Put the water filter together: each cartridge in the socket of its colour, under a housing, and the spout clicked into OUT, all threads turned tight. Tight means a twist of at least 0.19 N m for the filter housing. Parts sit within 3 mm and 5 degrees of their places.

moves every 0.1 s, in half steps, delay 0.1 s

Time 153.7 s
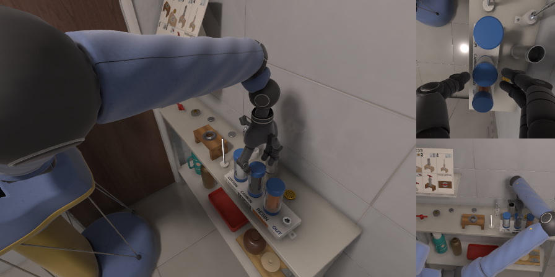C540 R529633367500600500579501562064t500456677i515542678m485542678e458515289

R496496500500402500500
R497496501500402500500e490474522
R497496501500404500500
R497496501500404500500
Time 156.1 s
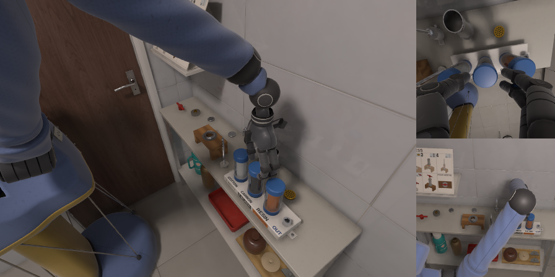C540 R528633368499600500540500408064t500456676i515542678m485542678e443482323

R497496501500406500500e508506498
R497498501500408500500e508508498
R497506501500428500500e515516490
R497516501500454500500e525524479
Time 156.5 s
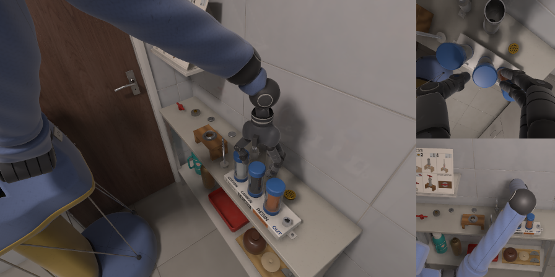C540 R528633368500600500589500455064t500456676i515542678m485542678e443482323

R496514498500478500500e523522483
R496504498500492500500e514514492
R497496501
hold
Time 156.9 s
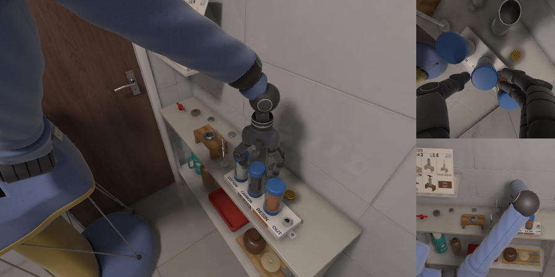C540 R528636367499600500595501469064t500456676i515542678m485542678e445485319

Rt500502500i500497500m500498500
Rt500505500i500495500m500495500e510510494
R498500499e513516484
Rt500505500i500495500m500495500e514516487
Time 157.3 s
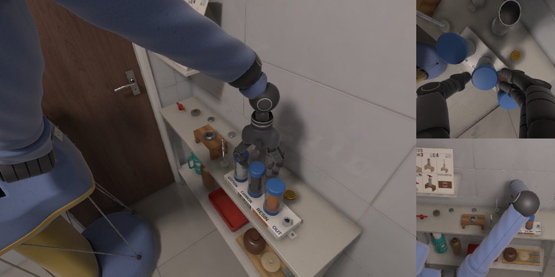C540 R528636368499600500595500469059t500458676i515539678m485540678e445485319

Rt500499500i500495500m500495500
Rt500499500i500495500m500495500
Ri500495500m500495500
Ri500495500m500495500
